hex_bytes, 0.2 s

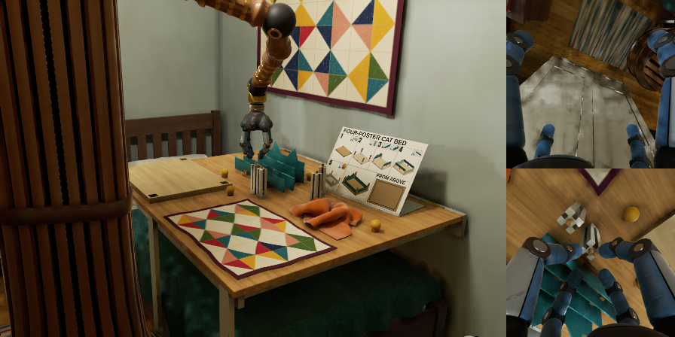R 20 467 1775, 0 100 0, -58 0 81, 41, tips 0 -31 179, 30 0 179, 0 30 179, -30 0 179. L -1023 355 1888, 0 100 0, 98 0 20, 195, tips 0 110 179, 110 0 179, 0 -110 179, -110 0 179. Base. Camera 645, 0 29 96, 100 -2 0

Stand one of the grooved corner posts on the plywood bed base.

80180384D800800800D3D8008387E07A68007D68007A67D685A8007D6800800800800800800000800800800800800800800800800800800800800800800
